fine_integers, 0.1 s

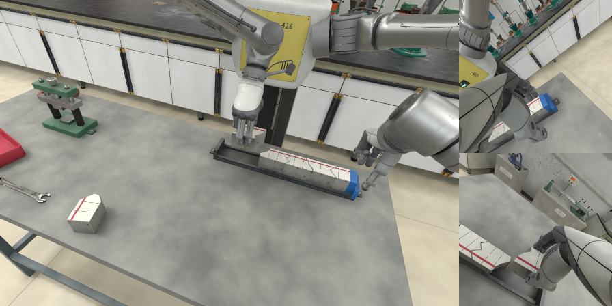R 458 37 118, -9 0 -100, 100 1 -9, 43, tips 14 21 134, 26 80 136, 7 80 135, -11 47 60. L 503 345 136, 0 0 -100, 100 3 0, 69, tips 12 -8 134, 25 -94 135, 7 -94 135, -11 -44 71. Base. Camera 1003 157 520, -72 -22 -65, -35 93 7
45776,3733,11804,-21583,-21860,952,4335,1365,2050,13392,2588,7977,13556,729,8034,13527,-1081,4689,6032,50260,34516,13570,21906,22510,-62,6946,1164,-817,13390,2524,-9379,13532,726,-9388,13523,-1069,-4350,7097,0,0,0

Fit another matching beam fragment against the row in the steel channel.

44278,3804,9418,-21619,-21754,1151,2859,1865,6457,11706,2355,5588,12947,588,5736,12720,-1080,4625,6044,50299,34550,13519,21915,22517,-40,6936,1153,-849,13390,2522,-9397,13532,723,-9405,13526,-1069,-4366,7068,-3,-2,-2
